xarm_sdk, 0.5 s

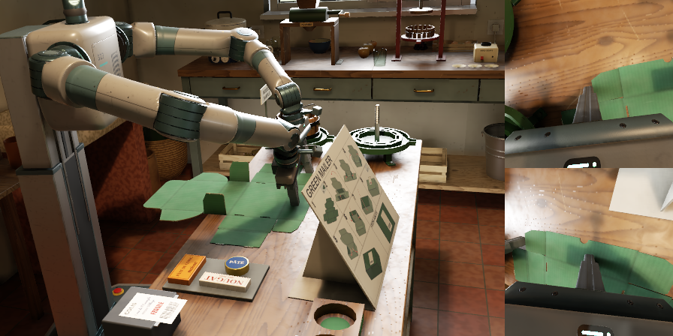R 668 -100 17, 6 37 -93, -15 -92 -37, 0. L 704 117 21, 23 -5 -97, -21 -98 0, 0. Base. Camera 784 -1560 747, -15 91 -39, 99 13 -7
right.set_servo_cartesian([668.2, -99.7, 16.6, -158.2, 0.2, -9.4])
right.set_gripper_position(0)
left.set_servo_cartesian([703.6, 116.5, 21.1, 179.8, -13.7, -12.2])
left.set_gripper_position(0)
base.move(0.0, 0.0, 0.0)

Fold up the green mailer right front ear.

right.set_servo_cartesian([667.4, -96.5, 10.8, -158.0, 0.3, -9.4])
left.set_servo_cartesian([693.3, 75.4, 53.1, 159.2, -14.9, -1.6])
base.move(0.0, 0.1, 0.0)
